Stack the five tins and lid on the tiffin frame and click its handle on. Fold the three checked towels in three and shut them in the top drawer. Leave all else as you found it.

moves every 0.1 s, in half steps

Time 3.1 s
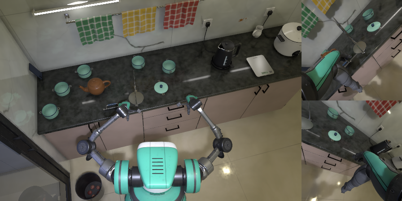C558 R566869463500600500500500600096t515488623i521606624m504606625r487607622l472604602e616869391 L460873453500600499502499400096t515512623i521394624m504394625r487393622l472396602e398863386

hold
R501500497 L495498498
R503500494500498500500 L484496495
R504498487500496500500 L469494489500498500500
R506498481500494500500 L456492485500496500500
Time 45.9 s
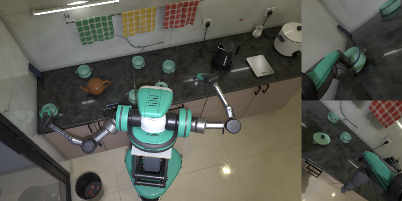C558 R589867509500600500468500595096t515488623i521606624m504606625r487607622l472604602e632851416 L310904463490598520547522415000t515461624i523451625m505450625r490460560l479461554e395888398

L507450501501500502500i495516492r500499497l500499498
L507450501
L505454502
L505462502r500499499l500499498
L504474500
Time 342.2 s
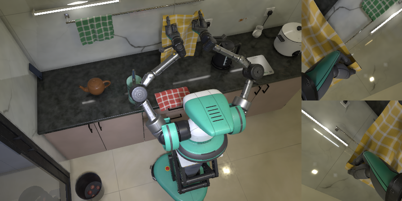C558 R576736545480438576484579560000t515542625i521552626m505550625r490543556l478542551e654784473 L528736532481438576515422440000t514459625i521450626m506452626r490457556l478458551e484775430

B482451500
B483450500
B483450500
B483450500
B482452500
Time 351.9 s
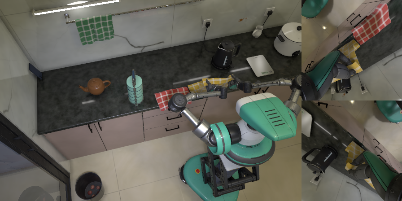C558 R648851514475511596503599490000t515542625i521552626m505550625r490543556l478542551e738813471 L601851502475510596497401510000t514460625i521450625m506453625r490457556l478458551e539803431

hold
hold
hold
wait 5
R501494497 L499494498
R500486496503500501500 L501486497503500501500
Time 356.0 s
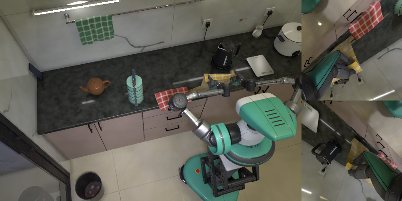C558 R648836514475502597500600498000t515542625i521552626m505550625r490543556l478542551e739808470 L601836502475502597500400502000t514460625i521450625m506453626r490457556l478458551e540797429

R492476536508500503500 L491478539507500501500
R490474541508500503500 L488474547510500502500
R490470546508500503500 L487472549510500502500
R489468548510500502500 L487472552508500503500
R488468547510500502500 L487472552510502502500
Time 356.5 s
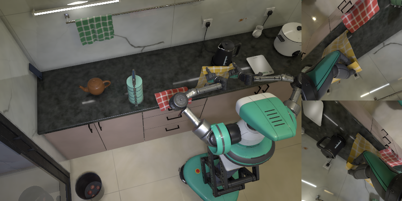C558 R646828525476494597498600505000t515542625i521552626m505550625r490543556l478542551e737807471 L597829514474494597501400494000t514460625i521450625m506453626r490457556l478458551e541797430

R488470547510498502500 L487472552511502503500
R486470548511498503500 L487472552511500503500e510492506
R489472548511500503500 L487472552511500503500
R492476545510500502500 L489476548510500502500
R491480539510500502500e487490505 L490482541510500502500
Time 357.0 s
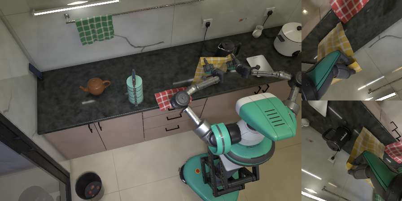C558 R642821538476485596496599514000t515542625i521552626m505550625r490543556l478542551e733807473 L594822529475485596504401485000t514460625i521450625m506452626r490457556l478458551e543797432

R492484531508500503500e490490503 L491486534508500503500
R492484524506500503500e493498504 L491490527505502502500
R495490516504500500500 L496492518504502500500
R498494510 L497494511
R500498504503500501500
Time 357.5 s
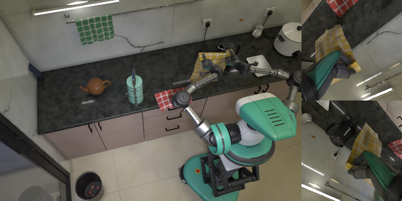C558 R641817544476480595495598519000t515542625i521552626m505550625r490543556l478542551e730805474 L592819535476480595505402480000t514460625i521450625m506452626r490457556l478458551e545798434

L500498500501500502500
hold
hold
hold
hold
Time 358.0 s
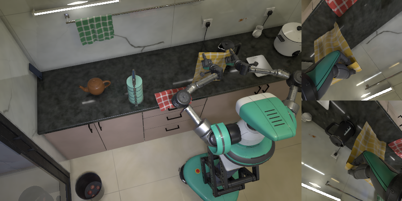C558 R641817544476479595495598520000t515542625i521552626m505550625r490543556l478542551e730806474 L592819535476479595505402480000t514460625i521450625m506452626r490457556l478458551e545798434

hold
hold
hold
hold
hold
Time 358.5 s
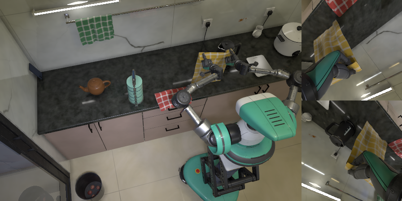C558 R641817544476479595495598520000t515542625i521552626m505550625r490543556l478542551e730806474 L592819535476479595505402480000t514460625i521450625m506452626r490457556l478458551e545797434

hold
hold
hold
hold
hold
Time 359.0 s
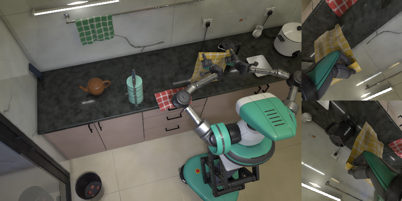C558 R641817544476479595495598520000t515542625i521552626m505550625r490543556l478542551e730806474 L592819535476479595505402480000t514460625i521450625m506452626r490457556l478458551e545797434

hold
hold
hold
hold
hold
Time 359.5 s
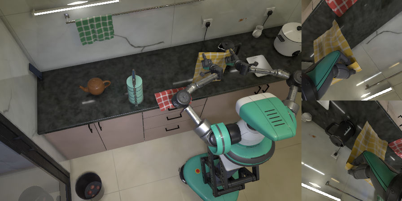C558 R641817544476479595495598520000t515542625i521552626m505550625r490543556l478542551e730806474 L592819535476479595505402480000t514460625i521450625m506452626r490457556l478458551e545798434

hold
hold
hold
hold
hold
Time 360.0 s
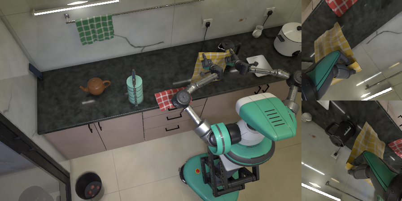C558 R641817544476479595495598520000t515542625i521552626m505550625r490543556l478542551e730806474 L592819535476479595505402480000t514460625i521450625m506452626r490457556l478458551e545797434

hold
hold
R502502495497500499500 L502502495
R503508489 L503506489497500499500
R504512482497500499500 L504512482496500497500
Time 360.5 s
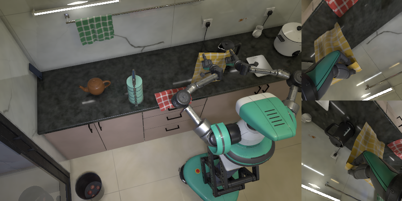C558 R641818543476480595495598519000t515542625i521552626m505550625r490543556l478542551e731806474 L592820534476480595505402480000t514460625i521450625m506452626r490457556l478458551e544798433

R505516475495500498500 L507516474495500498500
R508522467492498497500 L508520467493498499500
R510528463492498497500 L510524463492500497500
R512532462490500498500 L512532462489500497500
R508536464489500497500 L510536463489500497500
